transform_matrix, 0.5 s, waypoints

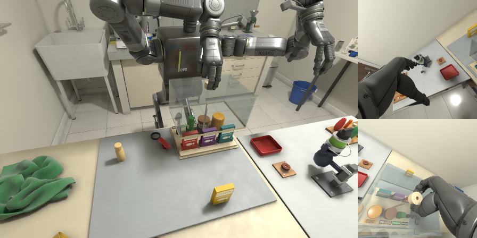R 425 -60 281, 0 -1 -100, 95 -30 0, 31, tips 15 23 124, 23 69 125, 5 69 125, -10 43 56, -22 41 51. L 465 275 325, 0 0 -100, -100 0 0, 96, tips 15 12 123, 21 -106 124, 4 -106 125, -13 -107 122, -28 -104 102. Base. Camera 886 -328 550, -73 25 -64, 31 95 2
right matrix: 0.304 0.953 -0.001 0.425 0.953 -0.304 -0.008 -0.060 -0.008 0.001 -1.000 0.281; gripper: 0.031; thumb: 0.015 0.023 0.124; index: 0.023 0.069 0.125; middle: 0.005 0.069 0.125; ring: -0.010 0.043 0.056; little: -0.022 0.041 0.051
left matrix: 0.001 -1.000 0.000 0.465 -1.000 -0.001 -0.002 0.275 0.002 0.000 -1.000 0.325; gripper: 0.096; thumb: 0.015 0.012 0.123; index: 0.021 -0.106 0.124; middle: 0.004 -0.106 0.125; ring: -0.013 -0.107 0.122; little: -0.028 -0.104 0.102
base: 0.000 0.000 0.000

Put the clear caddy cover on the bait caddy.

right matrix: 0.304 0.953 -0.004 0.422 0.953 -0.304 -0.006 -0.055 -0.007 -0.002 -1.000 0.212; gripper: 0.016; thumb: 0.019 0.062 0.108; index: 0.021 0.047 0.118; middle: 0.005 0.049 0.117; little: -0.021 0.040 0.052
left matrix: 0.001 -1.000 0.001 0.466 -1.000 -0.001 -0.002 0.275 0.002 -0.001 -1.000 0.326
